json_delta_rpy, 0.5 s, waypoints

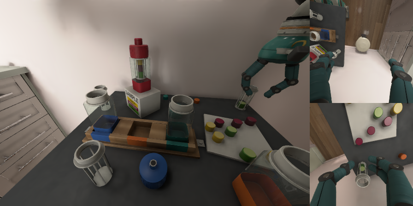R 511 -304 109, 1 -1 -100, 40 92 0, 31, tips 0 -25 146, 12 24 147, -12 24 147. L 439 421 317, 1 0 -100, -1 100 0, 126, tips 0 75 145, 12 -74 147, -12 -74 147. Base. Head 4 33. Camera 197 6 255, 84 5 -55, 6 -100 0

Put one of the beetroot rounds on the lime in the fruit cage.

{"right": {"position": {"x": -45.0, "y": 12.3, "z": -39.3}, "rotation": {"roll": 0.1, "pitch": 0.1, "yaw": -25.9}, "thumb": {"thumb_x": 0.0, "thumb_y": -0.5, "thumb_z": -0.1}, "index": {"index_x": 0.0, "index_y": -0.3, "index_z": 0.0}, "middle": {"middle_x": 0.0, "middle_y": -0.7, "middle_z": -0.1}}, "left": {"position": {"x": 0.2, "y": 0.0, "z": 0.2}}, "base": {"forward": -0.2, "left": 0.1, "turn_left": 0.0}}
